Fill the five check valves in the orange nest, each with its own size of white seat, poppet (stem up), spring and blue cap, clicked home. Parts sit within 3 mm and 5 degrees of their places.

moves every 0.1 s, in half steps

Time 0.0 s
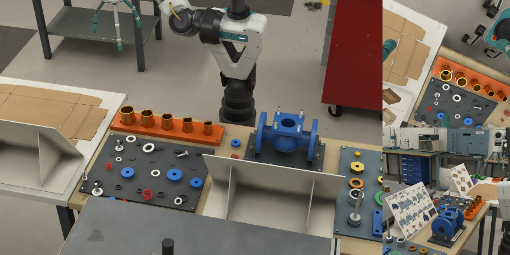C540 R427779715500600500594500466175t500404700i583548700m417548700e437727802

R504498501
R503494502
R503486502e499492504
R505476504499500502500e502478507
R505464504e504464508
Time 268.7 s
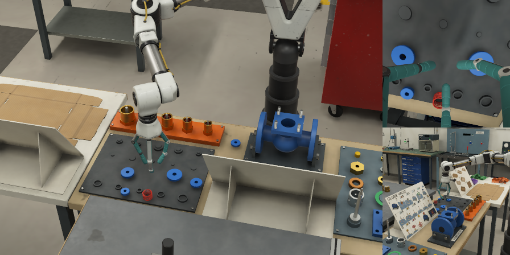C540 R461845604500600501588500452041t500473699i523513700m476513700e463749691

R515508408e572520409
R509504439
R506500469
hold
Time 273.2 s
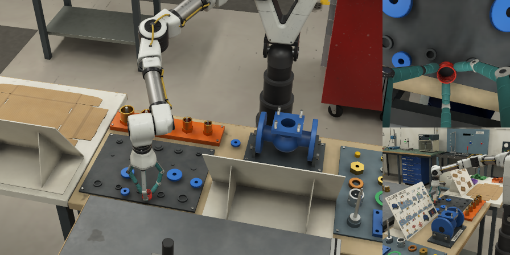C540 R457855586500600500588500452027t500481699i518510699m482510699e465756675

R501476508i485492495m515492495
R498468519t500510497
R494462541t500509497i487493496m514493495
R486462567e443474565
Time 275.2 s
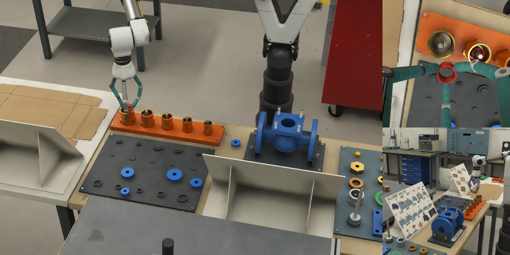C540 R435832676500600499588500452027t500481698i518510699m483510699e439739764

R485496572
R492504550e513500543
R495508529
R500504513
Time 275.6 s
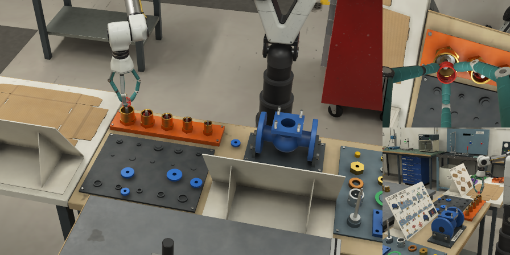C540 R433833684500600500588500452027t500481698i518510699m483510699e442738774

hold
hold
Rt500510497i484492495m516492494
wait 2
R503498500
hold
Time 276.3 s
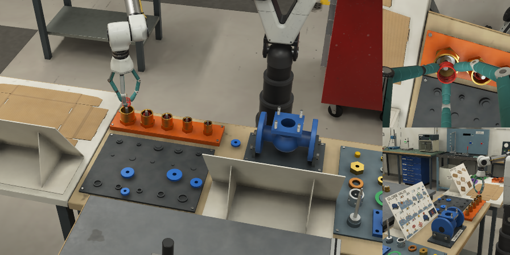C540 R433833684500600500588500452027t500481698i518510699m483510699e442738774

hold
hold
R502502501
R499508502
R499516502
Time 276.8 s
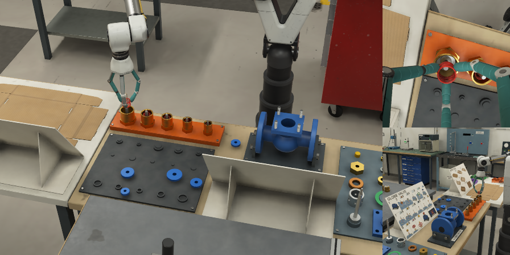C540 R432834684500600500588500452027t500481698i518510699m483510699e442738773

R502520501
R503524502
R503524502
R502520501
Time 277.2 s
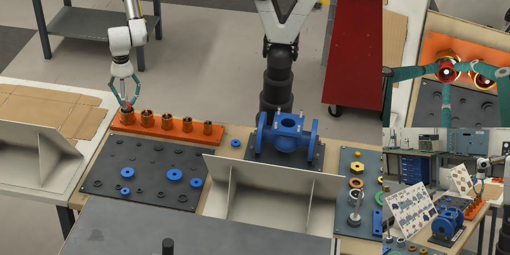C540 R432839684500600500588500452027t500481698i518510699m483510699e441739772

R503514500
hold
R503502502
hold
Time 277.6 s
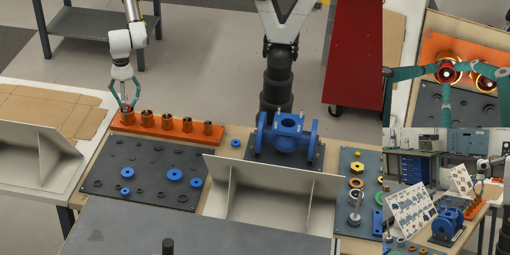C540 R432840684500600500588500452027t500481698i518510699m483510699e441739772

hold
Ri483492494m517492494
Rt500508498i487494496m513494496
Rt500503499i496498499m504498499
Rt500499500i501500500m499500500
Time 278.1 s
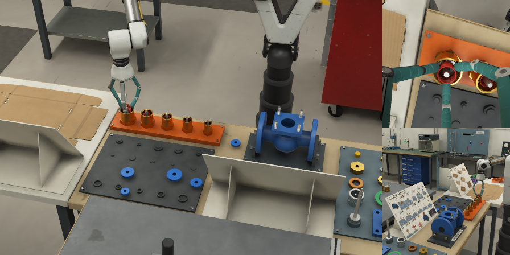C540 R432840684500600500588500452028t500481698i519511699m482511699e441739772

Ri501500500m499500500
Rt500498500i501501500m499501500
Rt500497500i502501500m499501500
Rt500496500i503501500m498501500
Ri503501500
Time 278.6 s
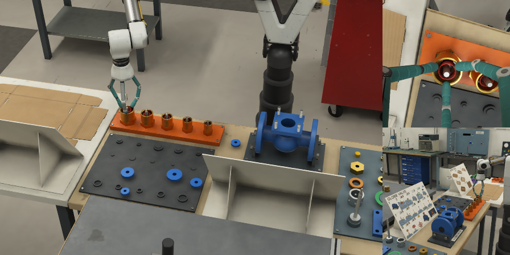C540 R432840684500600500588500452033t500477698i520512699m480512699e441739772

Rt500498500
Rt500501500i503501500
R503496502t500501500
R503490502i504501501
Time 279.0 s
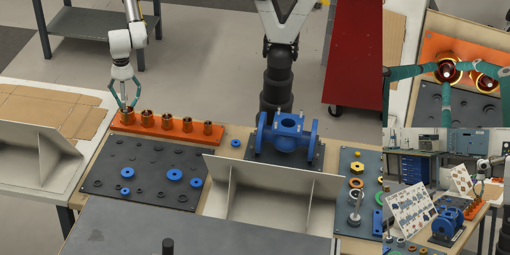C540 R432840684500600500588500452035t500477698i521512698m479512699e441739772

R503482500m499500500
R504474488i501501501m499501500
R505472474t500498501i499500500m499501500
R505480444500498500500m499501500
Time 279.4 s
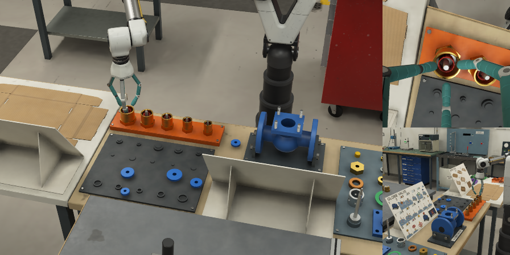C540 R432836682500600500588500452038t500475699i523513699m478513699e441739771

R508492418500494500500t500498501i499500500
R509504393500490500500m499500500
R510512379500488500500t500499500
R511514375500486500500e483512374
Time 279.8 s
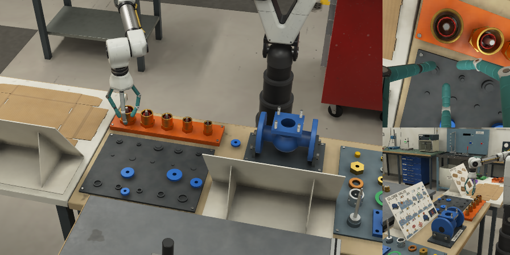C540 R434838663500600500590500457040t500474699i523513699m477513699e437741755

R510516372499486502500
R509512373499486502500
R509514373499486502500
R511514375499486502500
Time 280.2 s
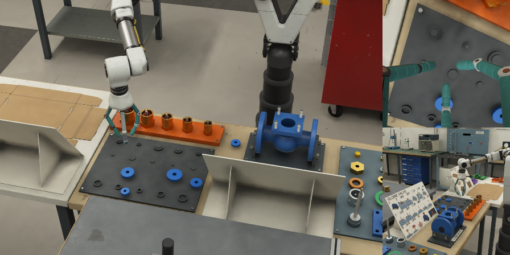C540 R435841640500600501594500465040t500474699i523513699m477513699e437743731

R512516373499486502500
R512516373499486502500e533516372
R509514373499486502500e542516373
R509514373499486502500e553518369
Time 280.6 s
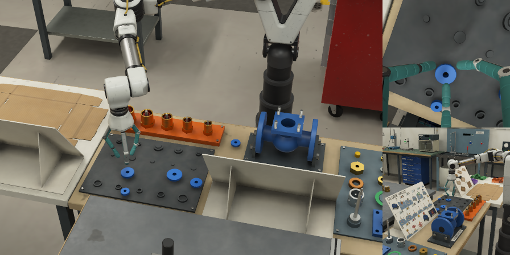C540 R437844617500600501596500473040t500474699i523513699m477513699e443746708

R509512376499486502500e563522372
R510512385497486500500e569524377
R510510399497488500500
R507508425499490502500
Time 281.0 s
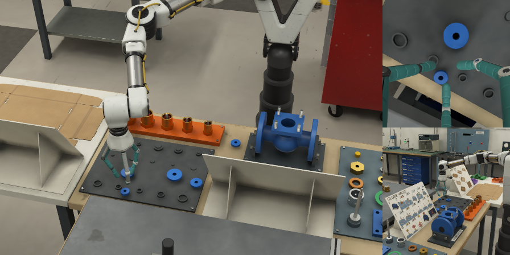C540 R439847595501600501598499482040t500474699i523513699m477513699e458751683

R505506448499492502500
R504500472499494502500
hold
R503496500
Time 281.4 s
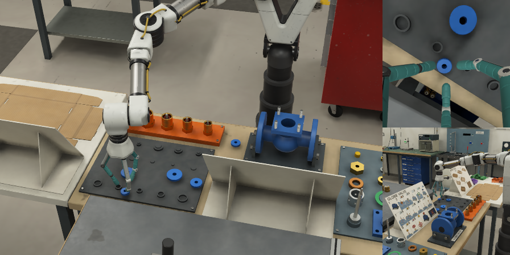C540 R439848591500600501599500485040t500474699i523513699m477513699e461752678

hold
hold
R500508500
R497520500
R497532500
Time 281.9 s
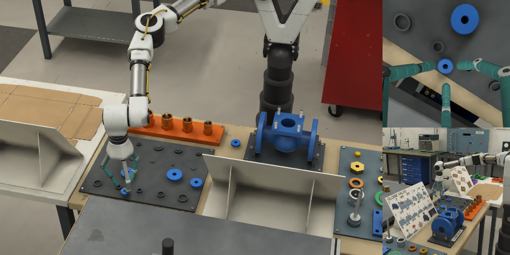C540 R438849591500600500599500485040t500474699i523513699m477513699e462753678

R496536502
R499532502
R502524501
R503518502
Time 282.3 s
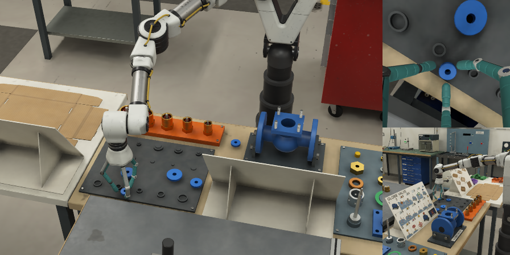C540 R437856590500600500599500485040t500474699i523513699m477513699e465757675

R503510502
R504504505
hold
hold
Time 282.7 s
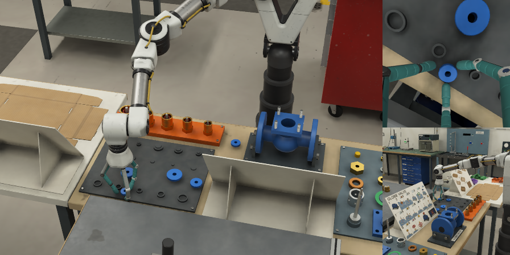C540 R437857590500600500599500485040t500474699i522513699m477513699e466758675

hold
R503498502t500502500i498499500m502499500
Rt500508500i493496500m507496500
Rt500511500i490494500m510494500
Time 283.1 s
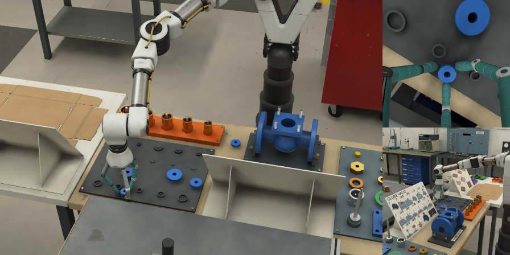C540 R437857590500600500599500485029t500479699i518511699m481511699e466758675

Rt500505499i493496498m507496498
Rt500513495i481489493m519489493
Rt500523490i470482485m531483485
Rt500525490i467481485m533482485
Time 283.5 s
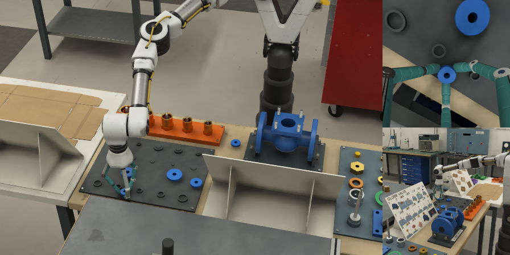C540 R437858590500600500599500485024t500483698i516510699m483510699e466758675

R502490504t500523491i467481484
R505482504m533481485
R511472509t500522492
R521464519
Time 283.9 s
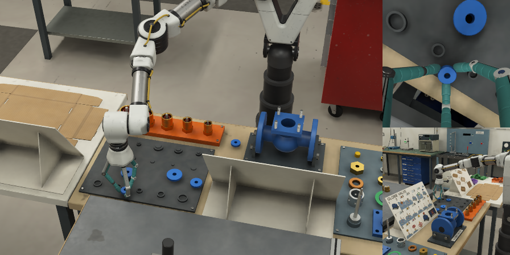C540 R438855591500600500599500485024t500483698i516510699m483510699e465757676

R540462536e450468552
R560464553
R579470571
R588472580
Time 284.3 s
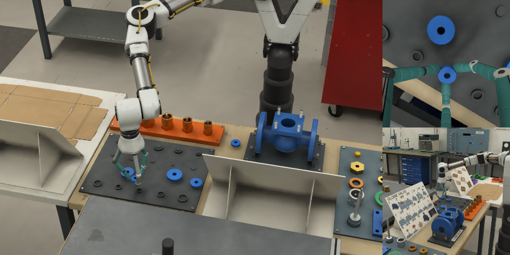C540 R448850600500600500599500485024t500483698i516510699m483510699e454751688

R594472585
R595472583
R595474583i467482484m534482484e469484560
R595476583e474484553
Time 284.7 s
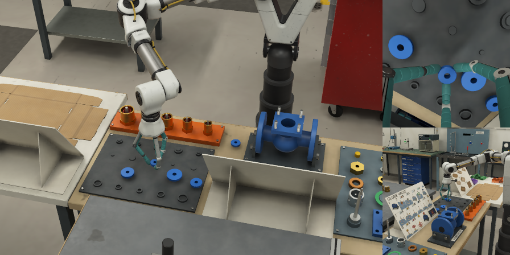C540 R464845615499600500599500485024t500483698i516510699m483510699e446748701

R595476583e479486547
R595476583
R595474583
R595476583
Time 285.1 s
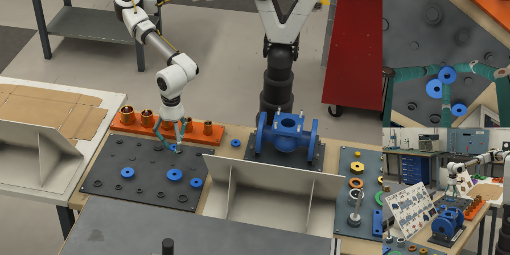C540 R480841630500600500599500485024t500483697i516510699m483510699e442746710

R595476583
R592476583
R593476582
R590476579e495496516
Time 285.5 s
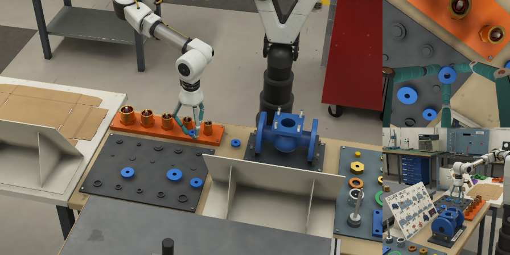C540 R496837645500600500599500485024t500483697i516510699m483510699e441746715

R579478568t500521493i466482484m534482484e498492506
R561482552
R537490531
R516494515
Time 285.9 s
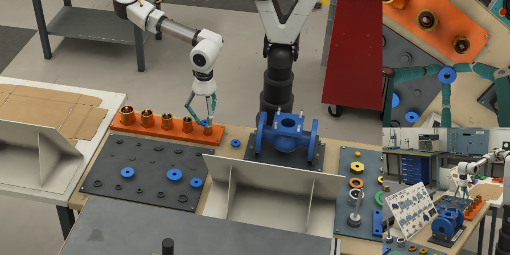C540 R506835653500600500599500485024t500483698i516510699m483510699e440745715

hold
hold
hold
B499500500
B491500500
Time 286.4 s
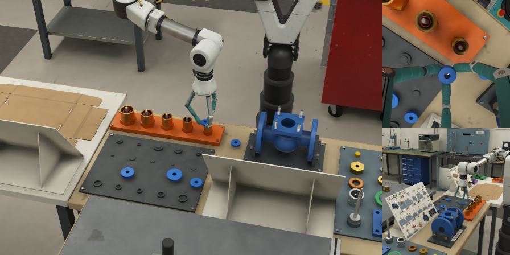C540 R506835654500600500599500485024t500483698i516510699m483510699e440745715

Rm535483484 B477500500
B468500500
B471500500
R504498501499500502500 B484500500
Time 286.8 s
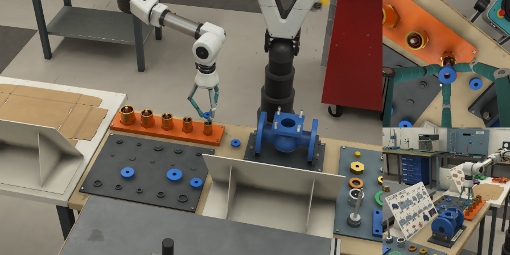C540 R509834665500600500599500485024t500483698i516510699m483510699e443745725

hold
hold
hold
hold
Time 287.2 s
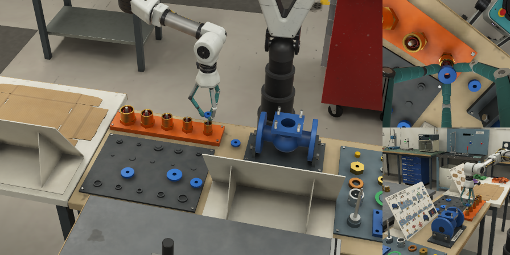C540 R509835665500600500599500485024t500483698i516510699m483510699e443745726

hold
hold
R502498501t500520493i465482483
hold
hold
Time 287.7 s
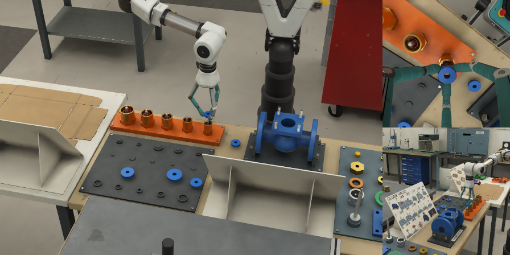C540 R509835665500600500599500485024t500483698i516510699m483510699e443745726

hold
R500510500502500494500
R496522499504500488500
R496528499504500488500
R499526502
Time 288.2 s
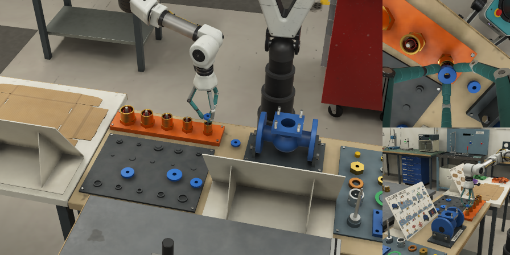C540 R508838665505600502599495485024t500483698i516510699m483510699e443746728

R502522501
R503516502
R503512502
R502508501
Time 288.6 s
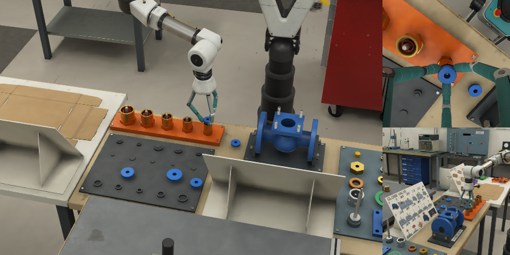C540 R508842665506600502599494485024t500483698i516510699m483510699e443747728

R503504500
hold
hold
hold
R502500501t500524491i459480478m540480479
